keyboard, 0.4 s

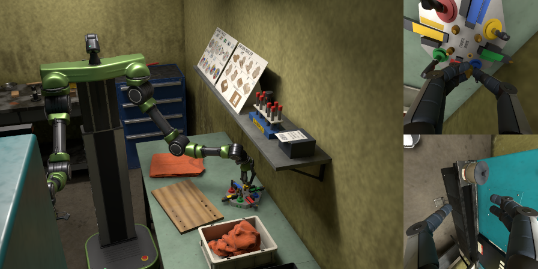R -634 1135 1208, 17 74 -65, 20 -67 -71, 70, tips 0 -44 146, 12 43 147, -12 43 147. L 255 1273 1861, 13 99 -10, 77 -4 64, 3, tips 0 11 144, 12 -10 146, -12 -10 146. Base. Camera 1386, -1 46 89, 100 1 0

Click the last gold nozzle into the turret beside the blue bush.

L> d1 f30 w1 k1 l1 x3
